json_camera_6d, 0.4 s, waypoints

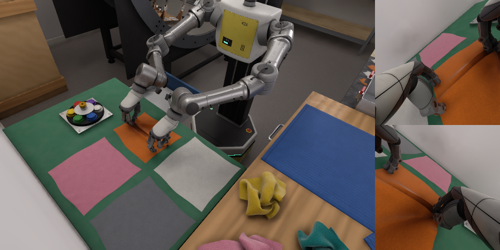R -258 -19 1055, -8 72 69, -66 48 -57, 0, tips 19 52 131, 28 62 136, 7 58 134, -11 46 60. L -119 81 964, -6 70 71, 73 -46 51, 52, tips 13 -17 134, 26 -84 135, 7 -85 135, -11 -43 71. Base. Camera 1593, 6 -70 -71
{"right": {"position": [-0.258, -0.019, 1.055], "rotation": [0.747, 0.504, -0.434, -0.660, 0.484, -0.574], "gripper": 0.000, "thumb": [0.019, 0.052, 0.131], "index": [0.028, 0.062, 0.136], "middle": [0.007, 0.058, 0.134], "ring": [-0.011, 0.046, 0.060]}, "left": {"position": [-0.119, 0.081, 0.964], "rotation": [-0.683, -0.550, 0.481, 0.728, -0.460, 0.509], "gripper": 0.052, "thumb": [0.013, -0.017, 0.134], "index": [0.026, -0.084, 0.135], "middle": [0.007, -0.085, 0.135], "ring": [-0.011, -0.043, 0.071]}, "base": [0.000, 0.000, 0.000]}

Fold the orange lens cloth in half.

{"right": {"position": [-0.257, -0.018, 1.056], "rotation": [0.747, 0.503, -0.434, -0.660, 0.485, -0.574], "gripper": 0.000, "thumb": [0.022, 0.077, 0.117], "index": [0.022, 0.043, 0.127], "middle": [0.006, 0.044, 0.126], "ring": [-0.011, 0.046, 0.060]}, "left": {"position": [-0.119, 0.086, 0.969], "rotation": [-0.683, -0.550, 0.481, 0.728, -0.459, 0.509], "gripper": 0.052, "thumb": [0.013, -0.016, 0.134], "index": [0.026, -0.085, 0.135], "middle": [0.007, -0.085, 0.136], "ring": [-0.011, -0.043, 0.072]}, "base": [0.000, 0.000, 0.000]}
